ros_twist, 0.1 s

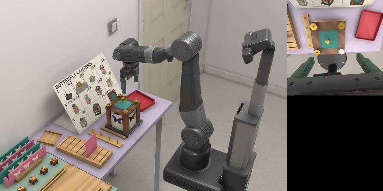R 481 -99 270, 0 0 -100, 0 -100 0, 110. Base. Camera -348 1275 1378, 39 -71 -59, -88 -48 1

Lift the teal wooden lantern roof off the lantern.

twist: {linear: {x: -0.006, y: 0.001, z: 0.004}, angular: {x: 0.00, y: 0.00, z: 0.00}}
gripper: {position: 0.110}
cmd_vel: {linear: {x: 0.117, y: 0.149}, angular: {z: -0.10}}
